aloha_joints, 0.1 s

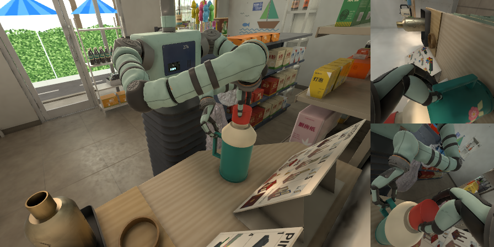R joints 69 33 -40 79 -116 113 86, 466 -53 295, 0 0 -100, -39 92 0, 50, tips 12 9 105, 18 72 105, 3 72 105. L joints 68 23 -88 118 34 -89 54, 378 -72 159, 69 16 -70, -22 98 0, 12, tips 13 -24 105, 19 -49 105, 4 -50 105. Torso joints 392. Base. Camera 746 -506 559, -68 52 -53, 63 78 -4
[1.192, 0.404, -1.533, 2.060, 0.593, -1.557, 0.948, 0.15, 0.013, -0.024, 0.105, 0.019, -0.049, 0.105, 0.004, -0.050, 0.105, 1.200, 0.574, -0.706, 1.374, -2.029, 1.981, 1.494, 0.62, 0.012, 0.009, 0.105, 0.018, 0.072, 0.105, 0.003, 0.072, 0.105, 0.392, 0.000, 0.000, 0.000]

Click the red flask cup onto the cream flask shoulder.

[1.193, 0.404, -1.534, 2.058, 0.593, -1.553, 0.946, 0.00, 0.019, -0.064, 0.083, 0.015, -0.021, 0.088, 0.004, -0.039, 0.100, 1.180, 0.571, -0.712, 1.376, -2.033, 1.963, 1.491, 0.44, 0.017, 0.052, 0.089, 0.017, 0.042, 0.098, 0.004, 0.054, 0.101, 0.392, 0.000, 0.000, 0.000]
